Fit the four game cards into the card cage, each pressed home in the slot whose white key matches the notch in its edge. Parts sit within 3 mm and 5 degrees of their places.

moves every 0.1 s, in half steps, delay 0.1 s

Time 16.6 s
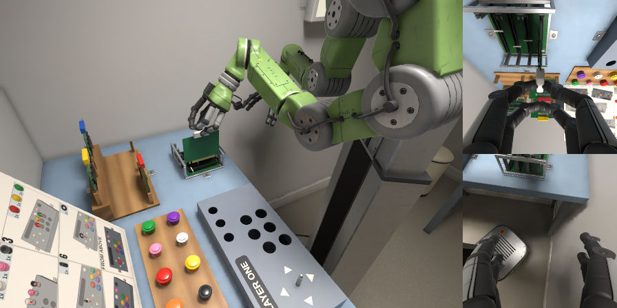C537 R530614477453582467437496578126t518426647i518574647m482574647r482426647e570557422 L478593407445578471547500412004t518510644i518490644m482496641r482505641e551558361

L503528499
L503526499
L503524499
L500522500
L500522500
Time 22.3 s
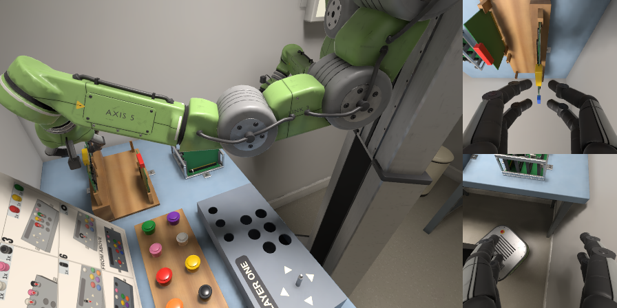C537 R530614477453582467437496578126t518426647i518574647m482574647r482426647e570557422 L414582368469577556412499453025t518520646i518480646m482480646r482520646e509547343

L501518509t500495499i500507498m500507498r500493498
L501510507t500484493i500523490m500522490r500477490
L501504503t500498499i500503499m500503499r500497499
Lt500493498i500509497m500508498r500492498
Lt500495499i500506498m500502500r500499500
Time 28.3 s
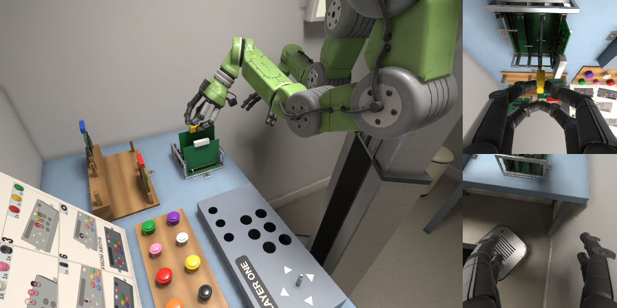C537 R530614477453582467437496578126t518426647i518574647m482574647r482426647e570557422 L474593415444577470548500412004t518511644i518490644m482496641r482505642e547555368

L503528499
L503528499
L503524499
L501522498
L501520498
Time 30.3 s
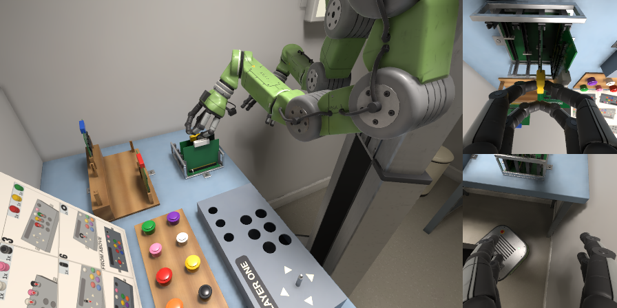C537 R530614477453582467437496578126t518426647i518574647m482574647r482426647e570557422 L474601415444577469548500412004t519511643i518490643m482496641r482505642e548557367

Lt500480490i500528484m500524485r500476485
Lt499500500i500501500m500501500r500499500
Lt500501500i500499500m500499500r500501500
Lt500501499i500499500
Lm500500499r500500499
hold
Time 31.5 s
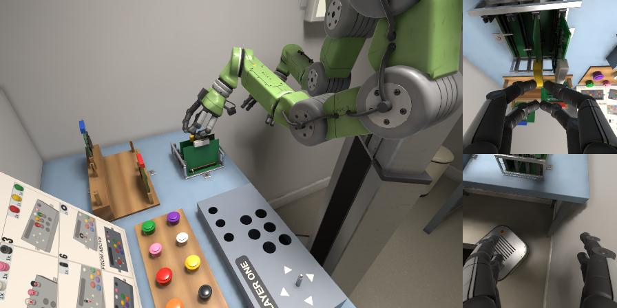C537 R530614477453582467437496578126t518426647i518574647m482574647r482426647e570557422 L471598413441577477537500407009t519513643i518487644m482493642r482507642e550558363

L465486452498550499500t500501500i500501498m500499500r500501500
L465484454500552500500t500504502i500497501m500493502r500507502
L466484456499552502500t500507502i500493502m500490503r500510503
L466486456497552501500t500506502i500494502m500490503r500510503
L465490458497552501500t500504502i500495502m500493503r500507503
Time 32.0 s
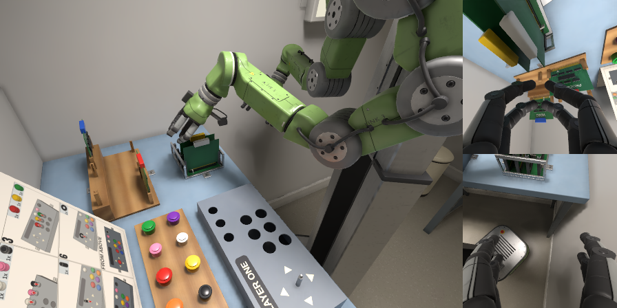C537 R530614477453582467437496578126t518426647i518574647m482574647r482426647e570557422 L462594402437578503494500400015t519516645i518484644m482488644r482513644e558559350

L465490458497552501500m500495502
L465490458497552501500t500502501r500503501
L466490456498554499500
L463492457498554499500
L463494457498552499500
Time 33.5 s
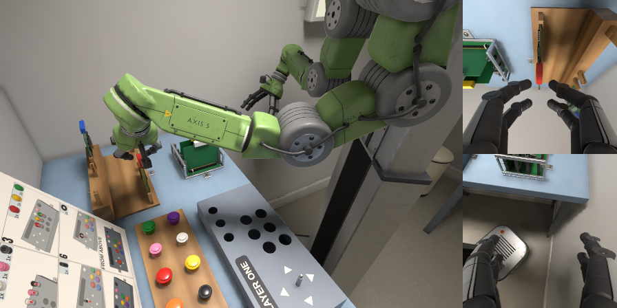C537 R530614477453582467437496578126t518426647i518574647m482574647r482426647e570557422 L441593382469579553412498452026t519521647i518479646m482480647r482521647e537557349

hold
L500510504
L498520510t500498500i500502500m500501500r500498500
L497526512t500495499i500507498m500507498r500492498
L496522509t500498500i500502500m500502500r500497500
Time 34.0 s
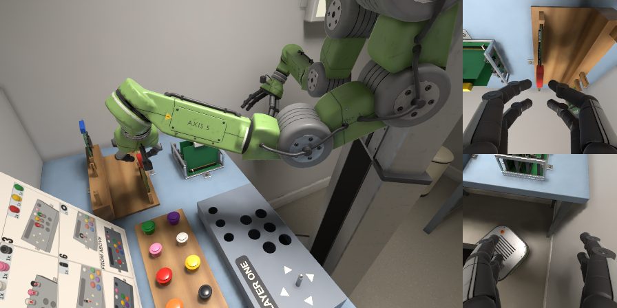C537 R530614477453582467437496578126t518426647i518574647m482574647r482426647e570557422 L441596383469579553412498452024t519520647i518480646m482480647r482520647e537558349

L499518508t500496498i500506498m500506498r500493498
L500510504t500485494i500520492m500521491r500479491
L501504503t500498499i500502499m500503499r500497499
Lt500492497i500512495m500511495r500488495
Lt500504503i500494503m500490504r500510504
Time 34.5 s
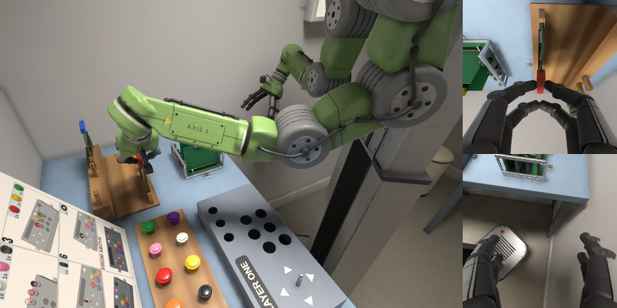C537 R530614477453582467437496578126t518426647i518574647m482574647r482426647e570557422 L440599385469579553412498452009t519513644i518488644m482492643r482507643e536559349

Lt500506503i500493503m500494504r500505504
Lt500505502m500497504r500502504
Li500497501
Lm500504500r500495500
Lm500505500r500494500
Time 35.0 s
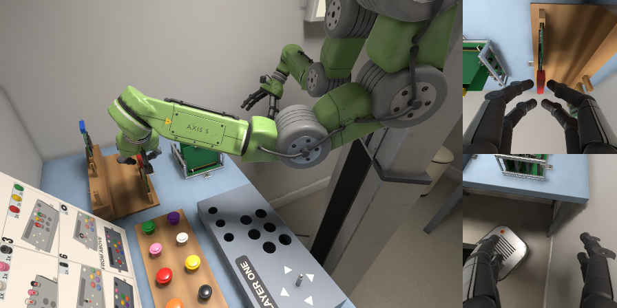C537 R530614477453582467437496578126t518426647i518574647m482574647r482426647e570557422 L440599385469579553413498452020t519518647i518482647m482488647r482510647e536559349

Lm500505500
Lm500505500
Lt500491497i500512496m500511495r500488494
Lt500474488i500535482m500533478r500466477
Lt500496501i500503501m500503500r500499500
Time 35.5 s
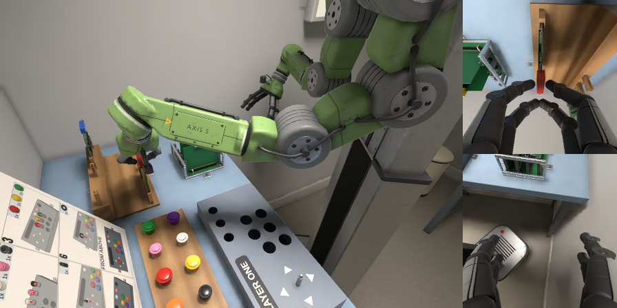C537 R530614477453582467437496578126t518426647i518574647m482574647r482426647e570557422 L440599385469579553413498452009t519513645i518488645m482494646r482505647e536559349

Lt500494498i500509497m500514494r500485493
Lt500478488i500531481m500535476r500464475
Lt500465474i500547459m500549452r500450451
Lt500464472i500548456m500550449r500450447
Lt500464473i500549457m500551449r500449447
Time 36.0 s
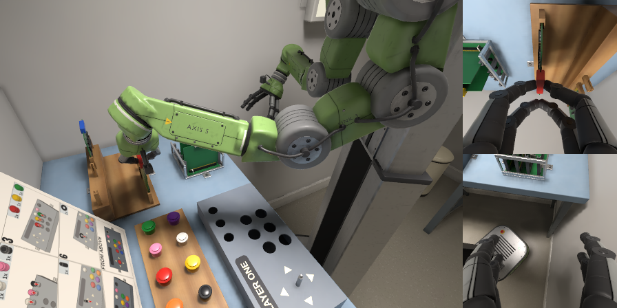C537 R530614477453582467437496578126t518426647i518574647m482574647r482426647e570557422 L440599385469579553413498452005t519510645i518489644m482495646r482503646e536559349

L503492499i500549457
L503484499t500465474
L503474499
L504468501
L504460501
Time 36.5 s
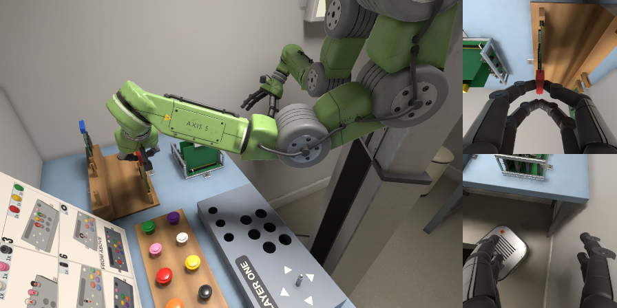C537 R530614477453582467437496578126t518426647i518574647m482574647r482426647e570557422 L440596384469579553413498452004t519510644i518489644m482495646r482503646e536558349

L504458501
L503460499
L503468499
L502480501
hold
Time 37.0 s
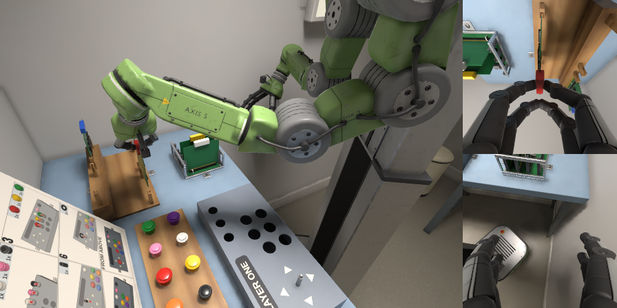C537 R530614477453582467437496578126t518426647i518574647m482574647r482426647e570557422 L441587384469579553413498451004t519510644i518489644m482495646r482503646e535556349

hold
hold
L507488505502494501500
L511478511502486501500
L520466525500474500500
L528456537500462500500
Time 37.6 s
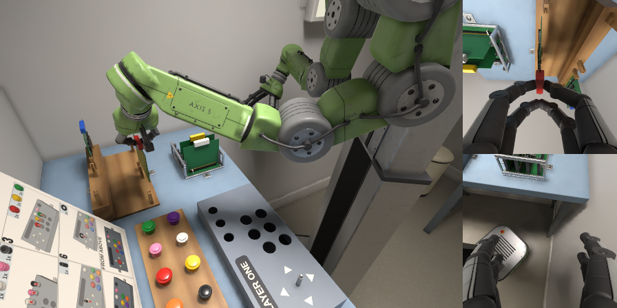C537 R530614477453582467437496578126t518426647i518574647m482574647r482426647e570557422 L441584386465578551416498446004t519510644i518489644m482495646r482503646e537555350

L535452546500452500500
L536454549500448500500
L536456549503446499500
L536460549503444499500
L536464549503444499500
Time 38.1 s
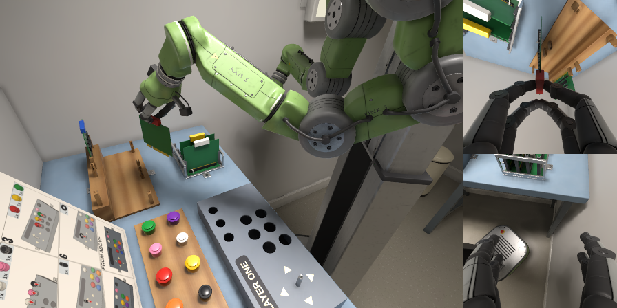C537 R530614477453582467437496578126t518426647i518574647m482574647r482426647e570557422 L450573397447578532447499415004t519510644i518489644m482495646r482503646e549554352

L536470549502446501500e500490515
L536476549502446501500e490490526
L536480549503444499500
L538486550503444499500
L539496548503444499500
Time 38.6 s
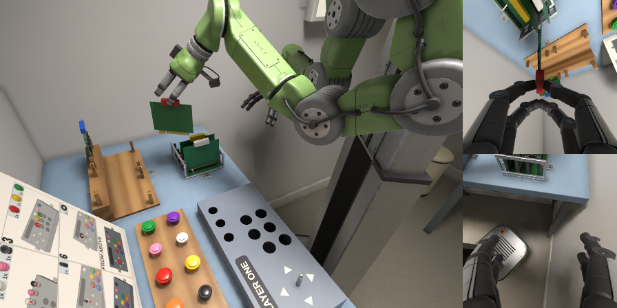C537 R530614477453582467437496578126t518426647i518574647m482574647r482426647e570557422 L459566409438578504493500400004t519510644i518489644m482495646r482503646e549551357

L539510548503444499500t500465475i500549456
L537526547503446499500
L532550543500450500500
L529572535500458500500
L521580523503472499500
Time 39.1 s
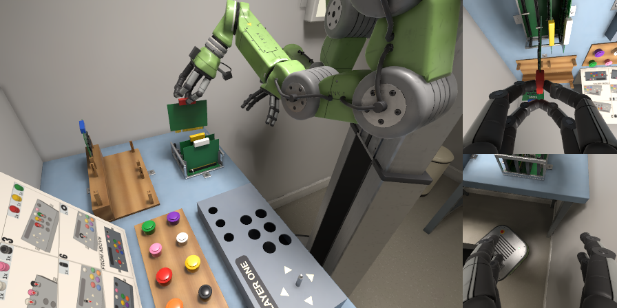C537 R530614477453582467437496578126t518426647i518574647m482574647r482426647e570557422 L468574420442578476538500408004t519510644i518489644m482495646r482503646e544546371

L513574512503484499500
L506554502
L503534499
L501514498
hold
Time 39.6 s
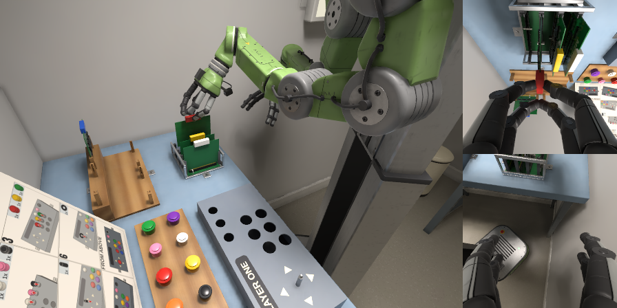C537 R530614477453582467437496578126t518426647i518574647m482574647r482426647e570557422 L470588422445579471548500412004t519510644i518489644m482495646r482503646e543548375

hold
hold
L501502498
L501506496500502500500
L501510496
L503512499
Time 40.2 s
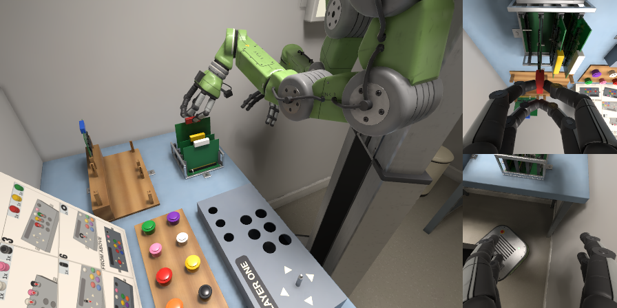C537 R530614477453582467437496578126t518426647i518574647m482574647r482426647e570557422 L470589422445579471547500412004t519510644i518489644m482495646r482503646e543549374

L503514499
L503514499
L501510498
hold
hold
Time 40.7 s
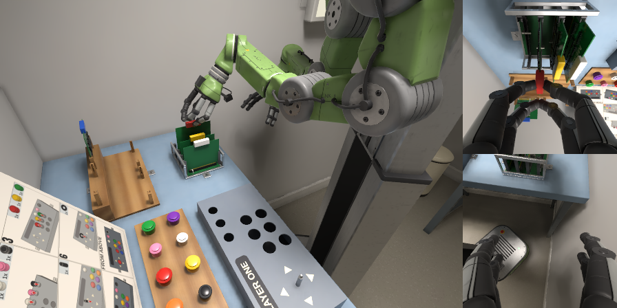C537 R530614477453582467437496578126t518426647i518574647m482574647r482426647e570557422 L470593422445579471547500412004t519510644i518489644m482495646r482503646e544550374

hold
L503508499
L503518499
L503526499
L501528498
L501526498
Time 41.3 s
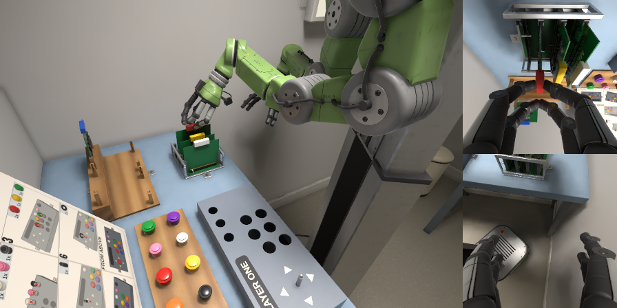C537 R530614477453582467437496578126t518426647i518574647m482574647r482426647e570557422 L470597422445579471547500412004t519510644i518489644m482495646r482503646e544551374

L501524498
L503524499
L503522499
L503526499
L503532499
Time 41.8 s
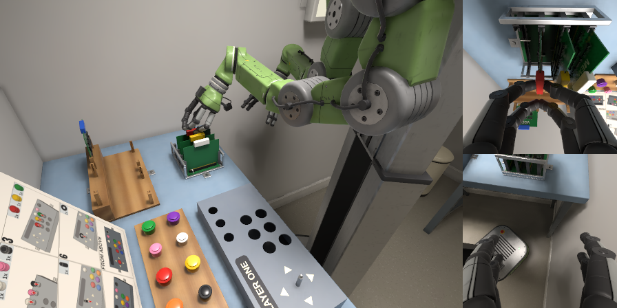C537 R530614477453582467437496578126t518426647i518574647m482574647r482426647e570557422 L470601422445578472547501412004t518510644i518489644m482495646r482503646e544552374

L501536496t500465473i500549457
L501540498
hold
L503536499498502499500t501465475i500548459
L503526499
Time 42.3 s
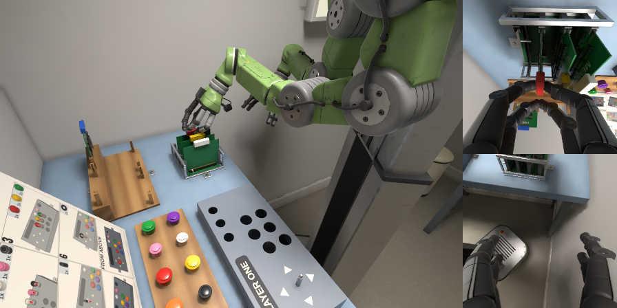C537 R531614476453582467437496578126t518426647i518574647m482574647r482426647e570557422 L470602422444578472547502412004t517510643i518490643m482495646r482503646e543552374

L501514496
L501504498
L503496499
L503494499
L503492499
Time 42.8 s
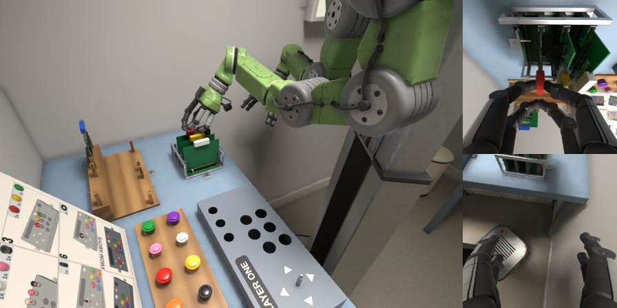C537 R530614477453582467437496578126t518426647i518574647m482574647r482426647e570557422 L470601422445579472546501411004t518510644i518490644m482495646r482503646e544552373

L504492500500500500500
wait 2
Lt500471482i500540471m500543465r500457463
Lt500489495i500516493m500517491r500482491
L503494499t500501500i500500501m500500501r500500501
Li500499500m500499500r500501500
Lt500501499i500499499m500499499r500501499
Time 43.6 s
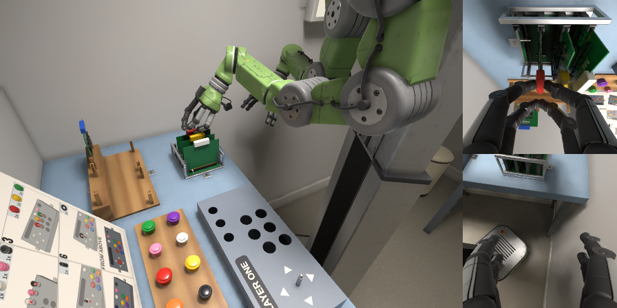C537 R530614477453582467437496578126t518426647i518574647m482574647r482426647e570557422 L470601422445578472546501411007t519512645i518489645m482493647r482505647e544552374

Lt500501499i500499499m500499499r500501499
Lt500504500i500496499m500495499r500505499
Lt500507502i500494501m500491500r500510500
Lm500491500r500511500
Lt500505502i500498501
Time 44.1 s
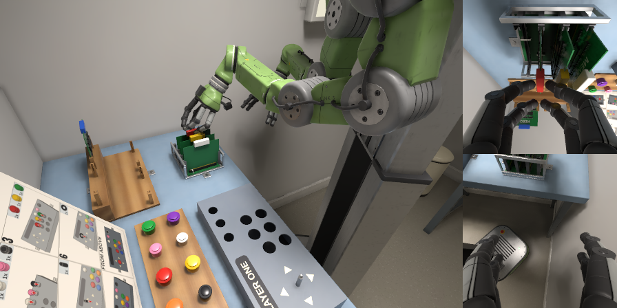C537 R530614477453582467437496578126t518426647i518574647m482574647r482426647e570557422 L470600422445578472546501411016t519516644i518484645m482488646r482510646e544552374

L501500496t500506502i500500501
L494494493500504500500t500506502
L486486488499512502500t499507502
L465478480499524502500
L445472476499534502500t500507501i500497500m500497500r500503500
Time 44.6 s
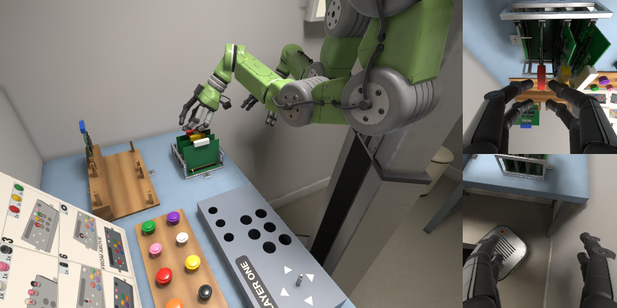C537 R530614477453582467437496578126t518426647i518574647m482574647r482426647e570557422 L468599422444578474543501410023t519521646i518482646m482482646r482518647e544552373

L429470472499544502500t500504500
L422468469501550503500t500498500
L418466467500552504500t500495499
L418466469500552504500t500495499
L418470469499552504500
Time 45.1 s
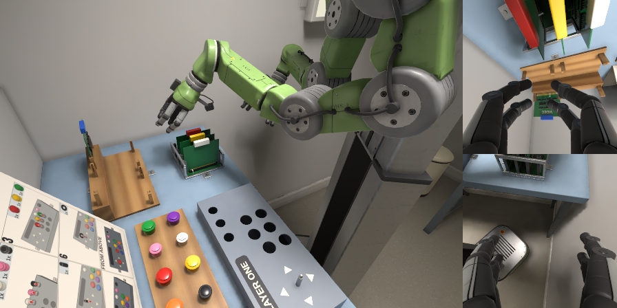C537 R530614477453582467437496578126t518426647i518574647m482574647r482426647e570557422 L450591416437578497507501400029t518524647i518479647m482479646r482521647e543554364

L418470469499552502500
L418472469499552502500
L418474469499552504500
L418474469500552504500
L419476470500552504500
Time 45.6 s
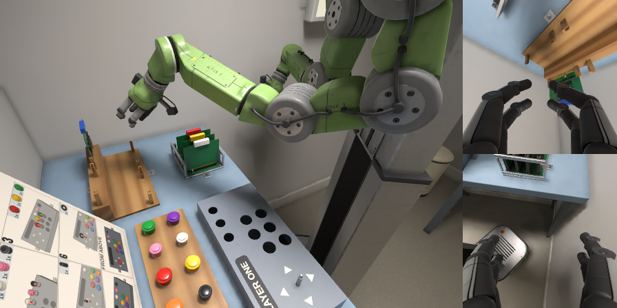C537 R530614477453582467437496578126t518426647i518574647m482574647r482426647e570557422 L429584410441577524462500407026t518521646i518479647m482479646r482521647e533552361

L419474470499552504500
L419478470499552504500
L422480473499548502500
L432484477499544502500
L445490482499536502500
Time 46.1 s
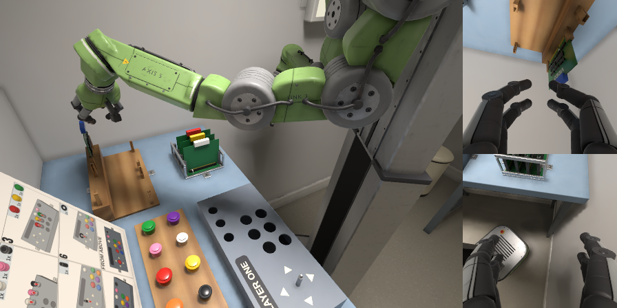C537 R530614477453582467437496578126t518426647i518574647m482574647r482426647e570557422 L408579404456576548426499433026t518521646i518479647m482479646r482521647e510543359

L456494487499528502500
L471500493499518502500
L484502498499512502500
L496504500
hold
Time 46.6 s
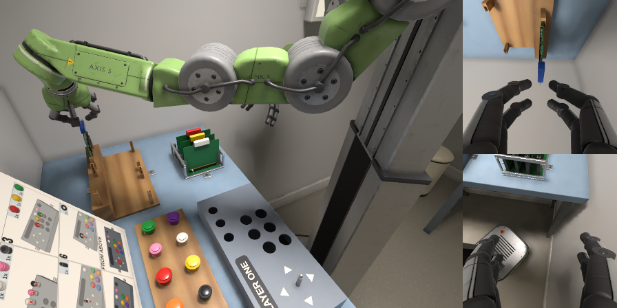C537 R530614477453582467437496578126t518426647i518574647m482574647r482426647e570557422 L397579401467575557412498452026t518521646i518479647m482479646r482521647e494533357

hold
hold
L499510504
L496522509t500498500i500502500m500502500r500498500
L496528511t500497499i500506498m500505499r500494498
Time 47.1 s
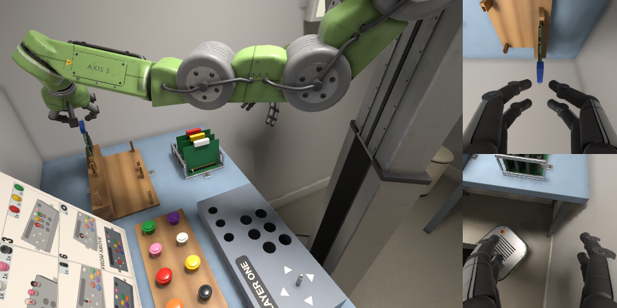C537 R530614477453582467437496578126t518426647i518574647m482574647r482426647e570557422 L396579402467575557412498452026t518521646i518479647m482479646r482521647e494533357

L496524509t500488496i500519493m500518494r500481493
L499518508t500497500i500503500m500503500r500497500
L502512505t500490497i500514495m500514495r500486495
L501506503t500485493i500521490m500520490r500480490
Lt500487494i500519491m500517491r500482491
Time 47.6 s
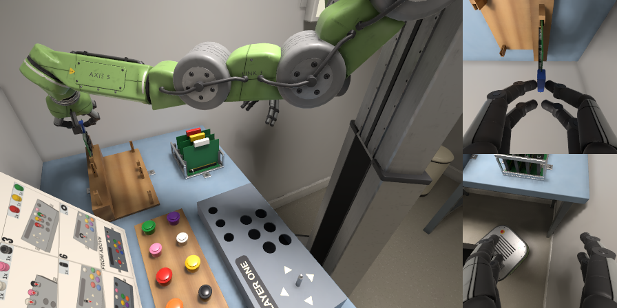C537 R530614477453582467437496578126t518426647i518574647m482574647r482426647e570557422 L395585404467576557412498452009t518514645i518489644m482490644r482510644e492534358

Lt500490496i500514494m500509496r500490496
Lt500488496i500517493m500512495r500488495
Lt500475487i500533480m500528482r500472482
L504498501t500464475i500546461m500541464r500459463
L504494501t500464474i500546459m500541463
L502486501t501463474i500547459m500542463r500458462
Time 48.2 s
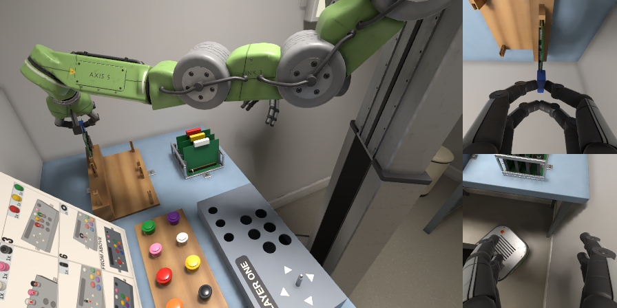C537 R530614477453582467437496578126t518426647i518574647m482574647r482426647e570557422 L395585404467576557412498452005t518511644i518491644m482495642r482504642e492534358

L502474501t501464474
L503466499
L504458500
L504456500
L504458500
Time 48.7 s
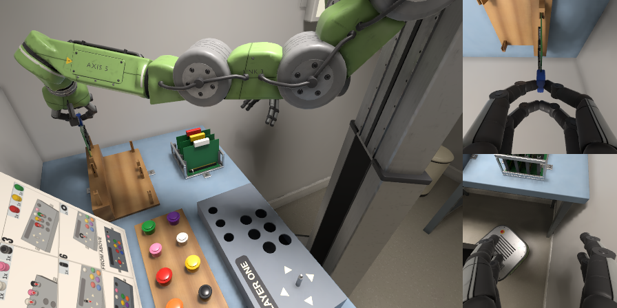C537 R530614477453582467437496578126t518426647i518574647m482574647r482426647e570557422 L395578404467575557412498452004t519511644i518491644m482495642r482504642e492532358

L504468500
L503482499
hold
hold
hold
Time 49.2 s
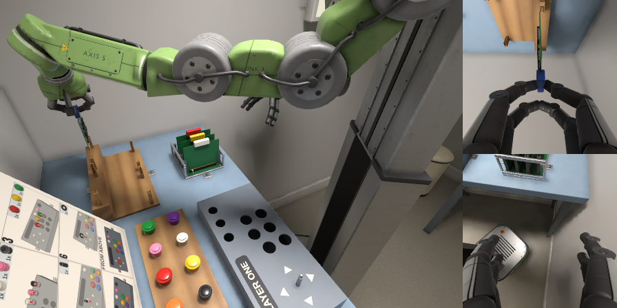C537 R530614477453582467437496578126t518426647i518574647m482574647r482426647e570557422 L395573404467575557412498452004t519511644i518491644m482495642r482504642e492530358

L511490504499494502500
L522482509499488502500
L543478517500476500500
L559480524500464500500
L575486532500456500500
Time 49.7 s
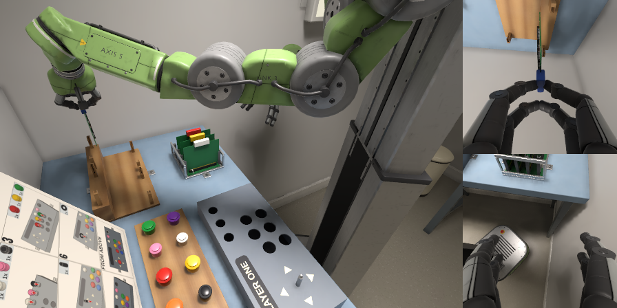C537 R530614477454582467437496578126t518426647i518574647m482574647r482426647e570557422 L400570406460576552419498442004t519511644i518491644m482495642r482504642e499534359

L581490534500450500500
L585494536500448500500
L585498536502448501500
L585502536502448501500
L583506535500446500500
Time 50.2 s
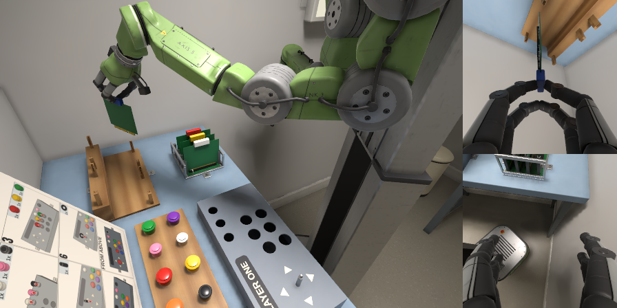C537 R530614477453582467437496578126t518426647i518574647m482574647r482426647e570557422 L421569414441575531451498413004t519511644i518491644m482495642r482504642e522544364

L583508535500446500500
L585510536500446500500
L585514536500448500500
L587518537500448500500
L585522534500446500500t499464474i501547458
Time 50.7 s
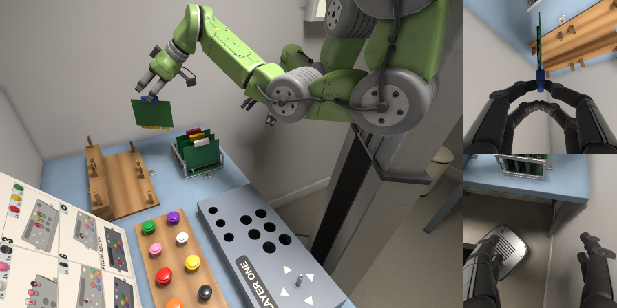C537 R530614477453582467437496578126t518426647i518574647m482574647r482426647e570557422 L442571422433575501496498400004t519511644i518491644m482495642r482504642e536546369

L584528533500446500500i501547458
L580536532499450497500i501547458
L574544532499454497500i501547458
L558550523500464500500i501547458
L542550514500474500500i501547458
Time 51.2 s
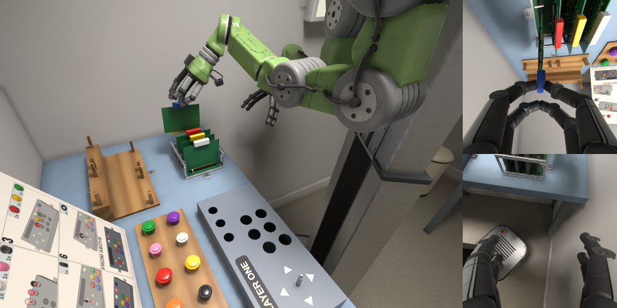C537 R530614477453582467437496578126t518426647i518574647m482574647r482426647e570557422 L462580429439574472539497408004t518511644i518491644m482495642r482504642e539544380

L524542505501486498500t500464475i501547459
L512528503501494498500i501547459
L503512499i501547458
Li501547458
Li501547458
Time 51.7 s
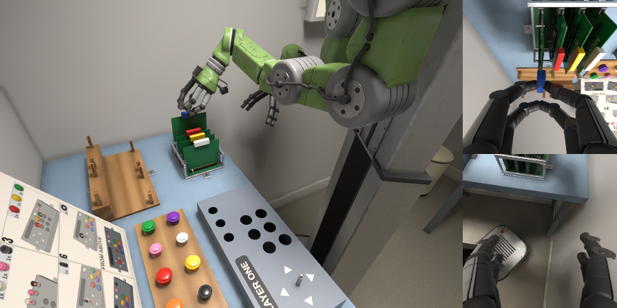C537 R530614477453582467437496578126t518426647i518574647m482574647r482426647e570557422 L466588430442575467547497412004t518511644i518491644m482495642r482504642e539544384

hold
L503500499502500501500
L503502497504498501500
L504502495506496500500
L502502494
L501504496
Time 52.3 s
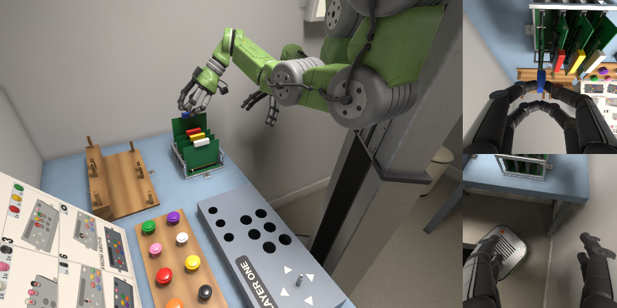C537 R530614477453582467437496578126t518426647i518574647m482574647r482426647e570557422 L466589430443575468548500412004t518511644i518491644m482495642r482504642e540545383

L501508498502498501500
L503510499
L503512499
L503514499
L501510498
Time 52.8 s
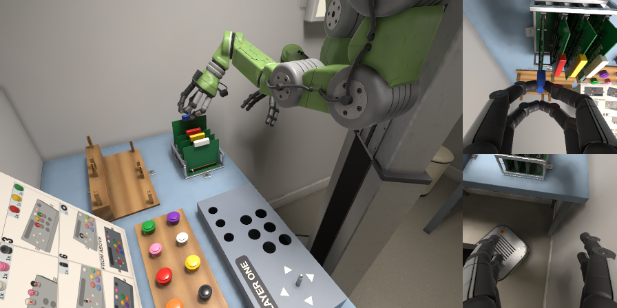C537 R530614477453582467437496578126t518426647i518574647m482574647r482426647e570557422 L466591430443576468549501413004t518511644i518490644m482495642r482504642e540545382

hold
hold
hold
L503508499
L503520499
L503528499
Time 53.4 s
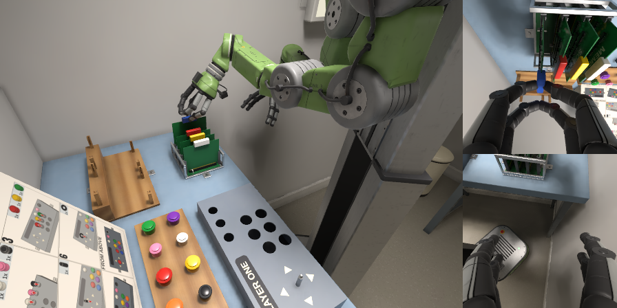C537 R530614477453582467437496578126t518426647i518574647m482574647r482426647e570557422 L466593430443576468549501413004t518511644i518490644m482495642r482504642e540546383

L501526498
L501526498
L501524498
L503524499
L501520498
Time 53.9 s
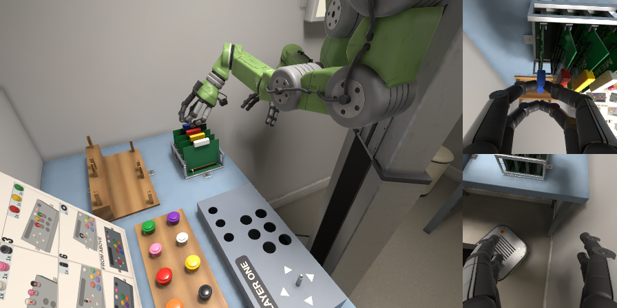C537 R530614477453582467437496578126t518426647i518574647m482574647r482426647e570557422 L466600430443576468549501413004t518511644i518490644m482495642r482504642e539548383

L501528498
L501534498
L501540498t502464474i500547460
L501542498
L501542498
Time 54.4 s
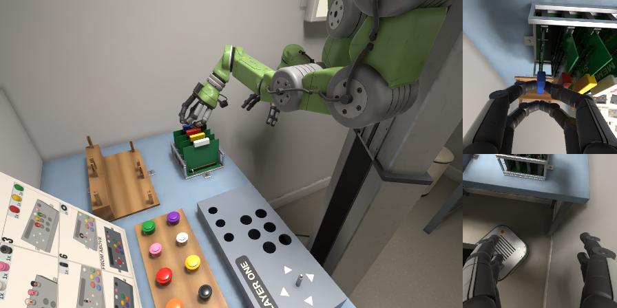C537 R531614476453582467437496578126t518426647i518574647m482574647r482426647e570557422 L466601430442575469549502413004t517511644i518491643m482495642r482504642e539548383

L501540498
L501530498
L501518498
L501508498
L503500499
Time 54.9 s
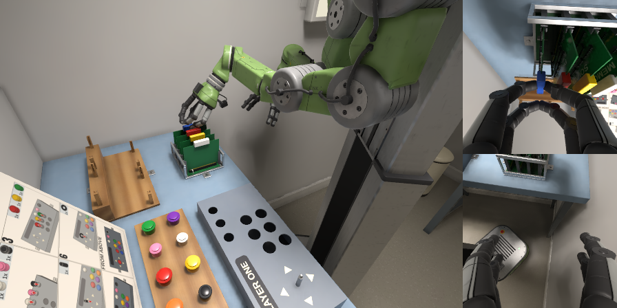C537 R530614476453582467437496578126t518426647i518574647m482574647r482426647e570557422 L466601430442576469549502413004t518511644i518491643m482495642r482504642e539548383

L503496499
hold
L502496501
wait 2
Lt500480490i500529484m500525485r500475485
Lt499500500i500501500m500501500r500499500
Lt500501500i500499500m500499500r500501500
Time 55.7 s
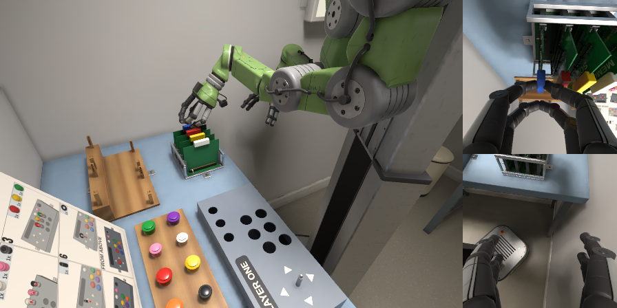C537 R530614477453582467437496578126t518426647i518574647m482574647r482426647e570557422 L466600430443576468549501413005t519511644i518490644m482495642r482504642e540548383

Lt500501499
Li500499499m500500499r500500499
hold
L503494497
L503484497
L508466501
